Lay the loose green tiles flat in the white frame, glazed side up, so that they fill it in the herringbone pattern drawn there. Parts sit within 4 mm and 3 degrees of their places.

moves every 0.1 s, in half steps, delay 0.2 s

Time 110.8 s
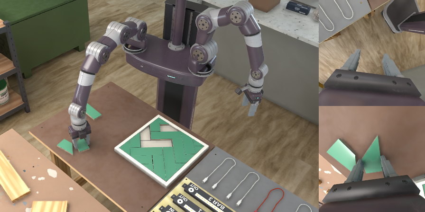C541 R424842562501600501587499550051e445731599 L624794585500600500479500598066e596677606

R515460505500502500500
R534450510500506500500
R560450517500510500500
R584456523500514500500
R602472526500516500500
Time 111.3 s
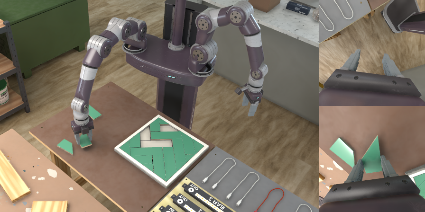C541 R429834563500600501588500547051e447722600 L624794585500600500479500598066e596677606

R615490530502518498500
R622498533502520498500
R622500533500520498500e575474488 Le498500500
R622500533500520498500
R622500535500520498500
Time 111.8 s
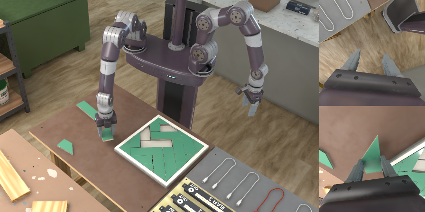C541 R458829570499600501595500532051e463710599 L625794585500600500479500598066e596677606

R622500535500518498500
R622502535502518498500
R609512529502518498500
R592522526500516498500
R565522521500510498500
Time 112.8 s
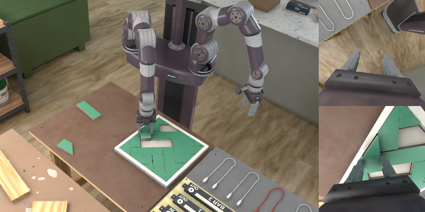C541 R502834582500600501600500509051e498709599 L625794585500600500479500598066e595677606

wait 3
R498500502
R496504503
R496508503
R496508501
R498508500
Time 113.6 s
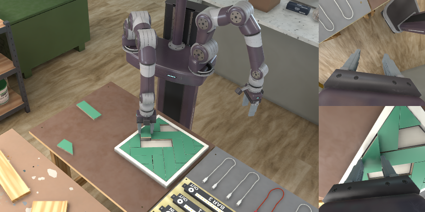C541 R502835582500600501600500509051e498710599 L625794585500600500479500598066e595677606

R498508502
R499506504
R499504506
hold
R499500504
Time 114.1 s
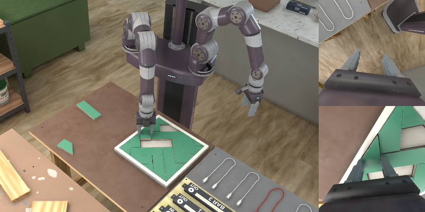C541 R501837582500600501600500509051e498712598 L625794585500600500479500598066e595677606

hold
hold
R498498502500502500510
R498498502500502500504
R500498502500500500500
hold
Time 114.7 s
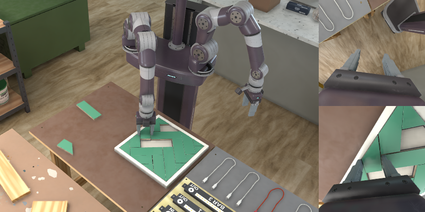C541 R501837582500600501600500508061e498713598 L625794585500600500479500598066e595677606

hold
R498500502
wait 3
R498486502
R496474503500500500511
R485468509500496500500
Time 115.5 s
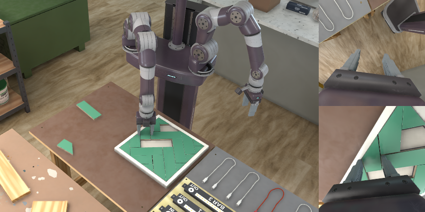C541 R502838582500600501600500508055e498713598 L625794585500600500479500598066e595677606

R469470518500492500500
R447480530500486500500
R430492539500482500500
R411498549500478500500
R400500555500474500500e418496517 Le500500498
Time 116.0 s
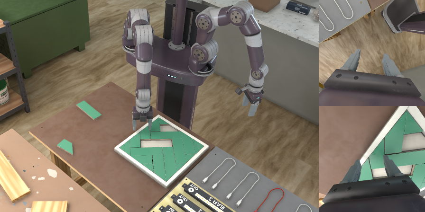C541 R495831586500600501599500514066e493706600 L625794585500600500479500598066e595677606

R397500557500472500500e411500539 Le502500500
R397498557500472500500
R397496557500474502500
R394496554500474502500
R394498554502472502500
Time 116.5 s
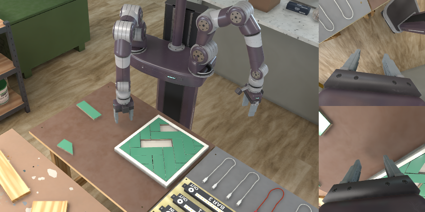C541 R471831600501600500593499536066e471705606 L625794585500600500479500598066e596677606

R394498556502472502500
R392498556500472502500
R394500554500474502500
R403508550500476502500
R418516543500480502500
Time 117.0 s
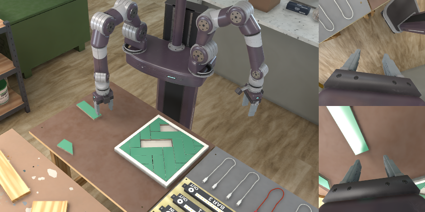C541 R444831615502600500581499558066e447704620 L625794585500600500479500598066e596677606

R440518529503486504500
R460514517503490504500
R479506508
R491500504
hold
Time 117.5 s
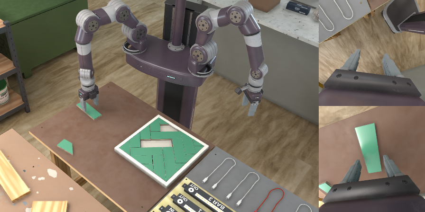C541 R426835625501600501571498571066e432708629 L624794585500600500479500598066e596677606

R498500500500500500500
hold
hold
hold
hold
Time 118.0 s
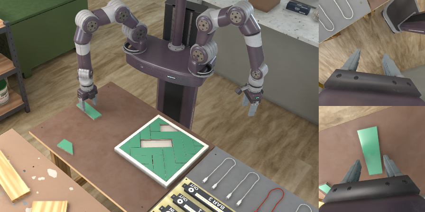C541 R425835625501600501570499571066e431709629 L624794585500600500479500598066e596677606

hold
R500498502
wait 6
R500500500
hold
hold
hold
R502510502
R505520503
R505526505
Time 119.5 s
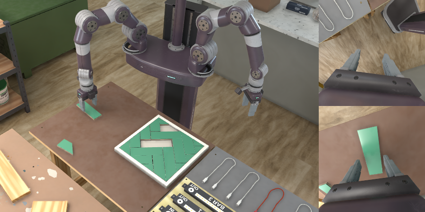C541 R425835625501600501570499571066e431709629 L624794585500600500479500598066e596677606

R503524504
R500518502
R500510500
R500504500
hold
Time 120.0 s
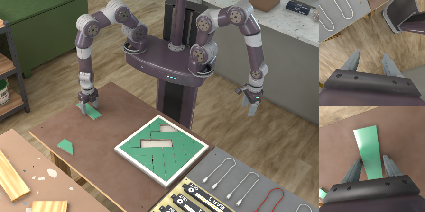C541 R426841625501600501570498571066e431715629 L624794585500600500479500598066e596677606

hold
R500500502500500500481
hold
hold
hold
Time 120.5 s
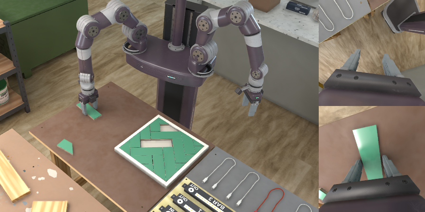C541 R426842625501600501570499571051e432716629 L624794585500600500479500598066e596677606

hold
R500498502500500500494
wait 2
R500486500
R502474500
R515460491500496500500
R531452480500492500500
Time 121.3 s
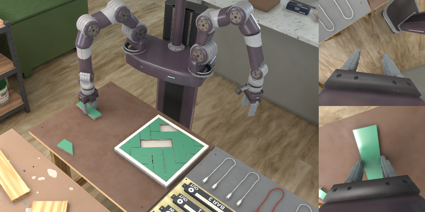C541 R426840625501600501570499571051e432715630 L624794585500600500479500598066e596677606

R555452468500486500500
R575458454500480500500
R593474442500476498500
R604490436498472498500
R612500433498470498500
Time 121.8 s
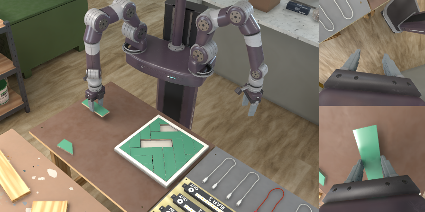C541 R438829617500600501562499579051e443704624 L624794585500600500479500598066e596677606

R612500433498472498500
R612500433500472498500
R606500436499472496500
R590502447499476496500
R571502456498480498500
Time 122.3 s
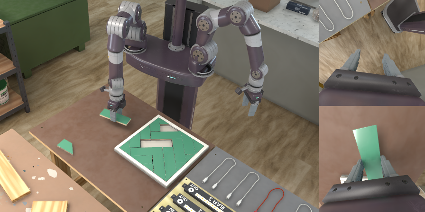C541 R467829599499600502539499592051e467702609 L625794585500600500479500598066e596677606

R564502462498482498500 L498498502
R555500468500484498500
R542500476500488500500
R531500480500492500500
R527500483500492498500
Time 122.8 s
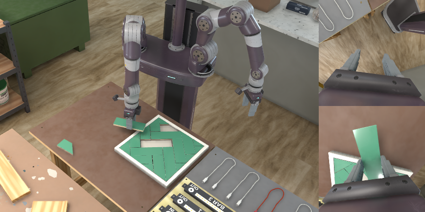C541 R484829588499600501523499597051e484702597 L625794585500600500479500598066e596677606

R530498484502492498500
R529498482502492498500
R529498482501492496500
R542500476499488496500
R569502457500480498500
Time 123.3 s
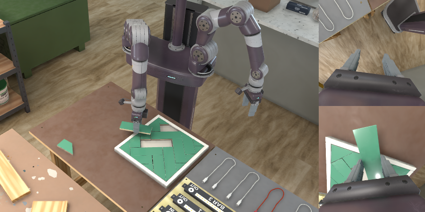C541 R492829583499600501516499599051e491703596 L625794585500600500479500598066e596677606

R591506443500476500500
R592514445500476500500
R577520453498480498500
R551518468498486498500
R527512483498492498500
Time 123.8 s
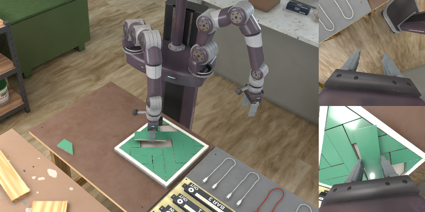C541 R512832570499600502498498600051e503709595 L625794585500600500479500598066e596677606

R513504494
R504500499
R500498500500500500500
hold
R498496502
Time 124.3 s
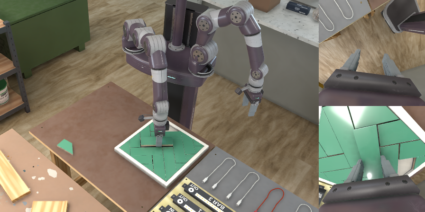C541 R518834566500600501493499600051e508714595 L625794585500600500479500598066e596677606

hold
hold
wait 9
R497500505
R497502505
R497506505500498500500
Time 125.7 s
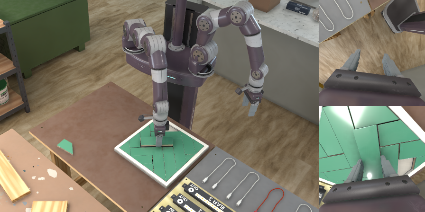C541 R518834566500600501493499600051e508714595 L625794585500600500479500598066e596677606

R499506504
R498508502
R500508502
R500506502
R500502502
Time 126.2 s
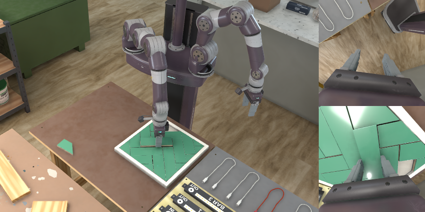C541 R517836567500600501492499600051e508716595 L625794585500600500479500598066e596677606

hold
R498498502
hold
hold
R498498502500500500510
R498498502500500500504
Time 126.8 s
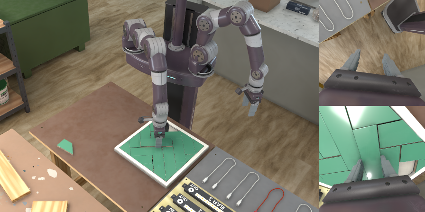C541 R517838567500600501492499600051e508717594 L625794585500600500479500598066e596677606

hold
hold
hold
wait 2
R500488502
R496476503500502500511
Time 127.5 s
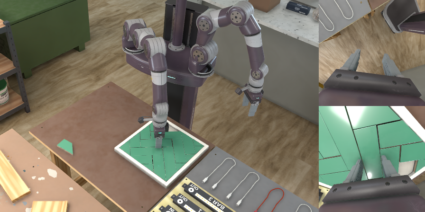C541 R517837567500600501492499600055e508717594 L625794585500600500479500598066e596677606

R482468501500504500500
R461468499500506500500
R434480496500510500500
R409492494500514500500
R387498494500518500500
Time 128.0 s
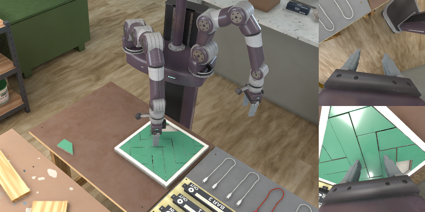C541 R512831567500600501495499600066e505712595 L625794585500600500479500598066e596677606

R373498493500520500500
R367500494500522502500
R367500494500522502500
R369498493500522502500
R369498493500522502500
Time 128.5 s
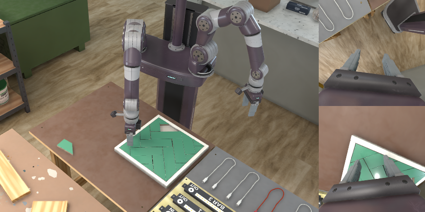C541 R482831565501600501512499599066e484710592 L625794585500600500479500598066e596677606

R366498492498522502500
R366500492498522502500
R366498492500522502500
R365498494500522502500
R367498494498520502500
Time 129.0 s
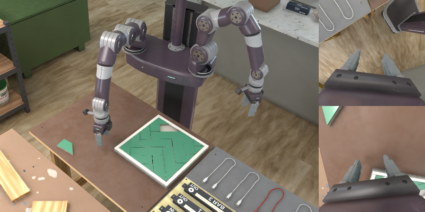C541 R448831562501600501532499595066e460713595 L625794585500600500479500598066e596677606

R371500493498520502500
R381510493500520500500
R400518496500516500500
R428520497498512502500
R453514498499508504500
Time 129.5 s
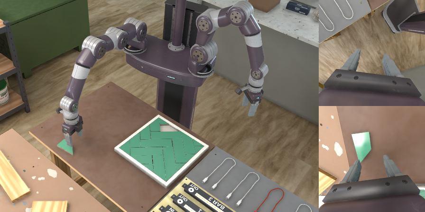C541 R415833560502600501549498587066e441724600 L625794585500600500479500598066e596677606

R478508500
R492502499
hold
hold
hold
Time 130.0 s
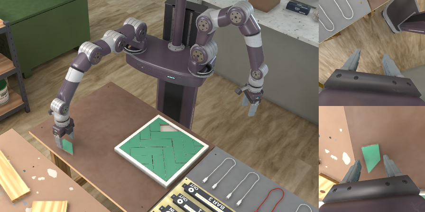C541 R406835560501600501553499585066e437733602 L625794585500600500479500598066e596677606

hold
hold
R502498502
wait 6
R501508504500502498500
R499520506
R499526506
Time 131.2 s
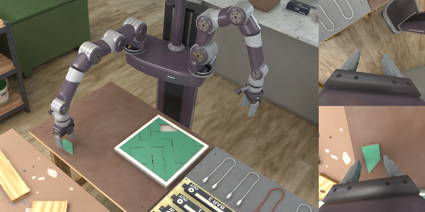C541 R406836559500600501553499585066e437733602 L625794585500600500479500598066e596677606

R501526504
R500518502
R500510502
hold
R500500502
